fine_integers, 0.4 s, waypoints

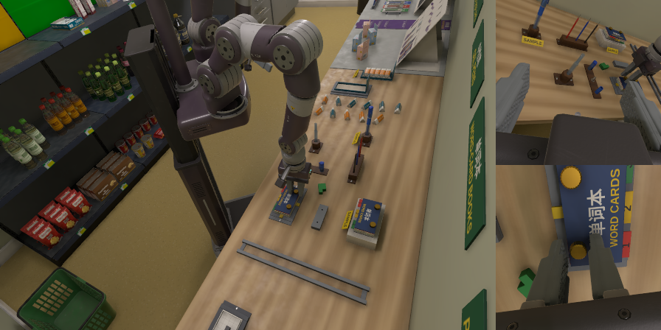R 204 -381 43, -1 1 -100, -82 58 1, 24. L 299 66 258, 41 -87 -29, -81 -49 33, 94. Base. Camera 39 -976 813, 3 71 -71, 96 -22 -17
20399,-38117,4332,14449,-27834,-212,2392,29860,6594,25832,18799,-7697,11079,9400,0,0,0

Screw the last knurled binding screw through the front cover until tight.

20384,-38124,4344,23540,-20782,-188,992,29856,6611,25833,18808,-7703,11076,9400,1,-1,1
